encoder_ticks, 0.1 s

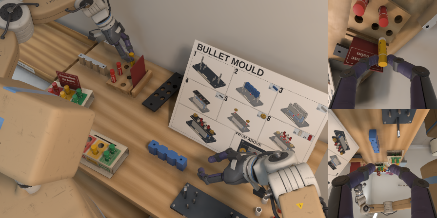R joints 124 51 -118 110 -32 41 -13, 380 -141 174, -6 74 -67, -100 -7 0, 24, tips 0 -21 146, 0 20 147. L joints 115 38 -117 60 -63 31 -17, 562 351 113, 29 -29 -91, 72 69 0, 11, tips 0 15 145, 0 -13 146. Torso joints 467. Base. Camera -34 -427 1009, 44 46 -77, 70 -71 -3
3464,2625,700,3297,1684,2509,1897,24,0,-21,146,0,20,147,3352,2481,715,2728,1328,2400,1854,11,0,15,145,0,-13,146,467,0,0,2048

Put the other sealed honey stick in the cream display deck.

3464,2625,700,3297,1684,2509,1898,24,0,-21,146,0,20,147,3399,2523,716,2844,1302,2435,1754,0,0,5,142,0,1,140,467,0,0,2048
